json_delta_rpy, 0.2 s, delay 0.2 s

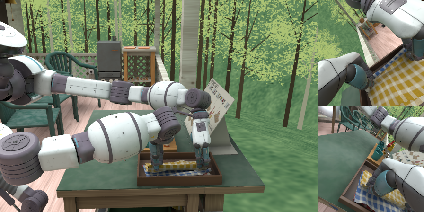R 830 -10 57, -2 1 -100, -32 95 2, 0, tips 20 47 154, 30 63 155, 5 59 154. L 995 47 60, 8 5 -100, -32 95 2, 0, tips 19 -51 154, 27 -67 156, 6 -64 154. Base. Camera 1104 -1003 633, -24 92 -31, 97 26 1

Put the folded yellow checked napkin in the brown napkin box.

{"right": {"position": {"x": 0.5, "y": -1.9, "z": -6.4}}, "left": {"position": {"x": -0.1, "y": -1.7, "z": -4.8}}}
